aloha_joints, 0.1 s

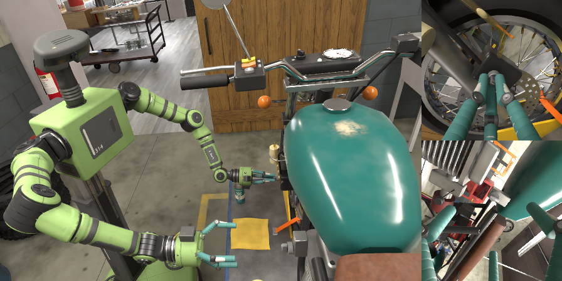R joints 104 36 -147 90 -46 -48 -173, 700 -188 1092, 93 36 -3, -31 85 43, 102. L joints 45 37 -103 59 -45 -65 -60, 613 376 827, 94 32 -8, 26 -86 -45, 12. Torso joints 800. Camera 922 -579 1714, -44 71 -55, 89 44 -14
[0.782, 0.651, -1.799, 1.031, -0.779, -1.127, -1.053, 0.12, 1.822, 0.631, -2.558, 1.577, -0.809, -0.837, -3.012, 1.00, 0.800]

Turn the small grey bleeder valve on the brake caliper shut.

[0.783, 0.665, -1.798, 1.054, -0.782, -1.119, -1.038, 0.31, 1.823, 0.632, -2.558, 1.578, -0.809, -0.837, -3.012, 1.00, 0.799]
